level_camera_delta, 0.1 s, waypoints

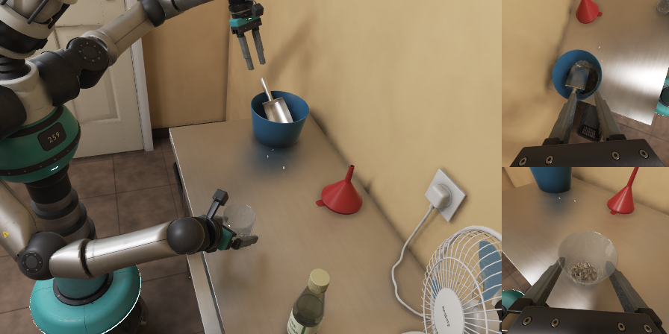R 29 742 604, 46 64 61, 80 0 -60, 80. L 59 544 1071, 33 92 -19, -76 14 -64, 34. Camera 1634, 5 66 75, 100 -8 0

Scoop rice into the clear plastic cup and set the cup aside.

R493496490500501500500 L500500500500500500500
